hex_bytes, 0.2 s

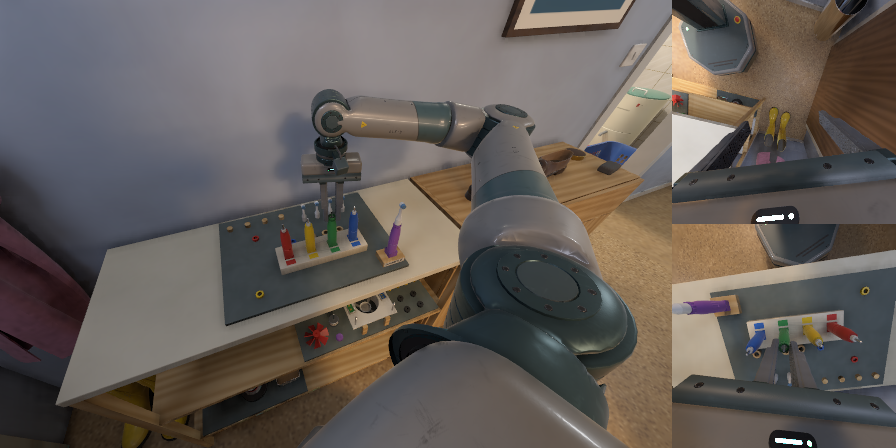R -10 444 491, 0 100 0, -100 0 -9, 20. L -634 337 -116, 0 100 0, -72 0 -70, 128. Base. Head -44 44. Camera 594, 0 70 72, 100 0 0

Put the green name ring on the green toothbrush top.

8047FE8268068077F9BC0800800800800800800000800800800800800
